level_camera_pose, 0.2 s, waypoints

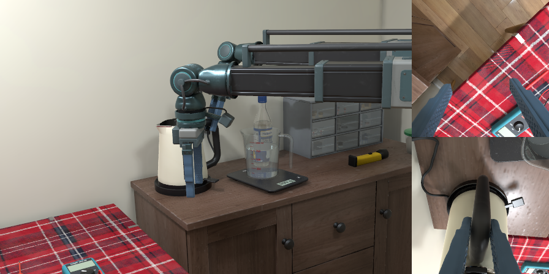R -2 383 1622, -31 94 -17, 47 0 -88, 24. L -43 397 1121, 0 100 0, -18 0 -98, 80. Camera 563, -1 25 97, 100 5 0
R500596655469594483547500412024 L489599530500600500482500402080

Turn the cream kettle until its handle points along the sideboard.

R499596655469594484548501412000
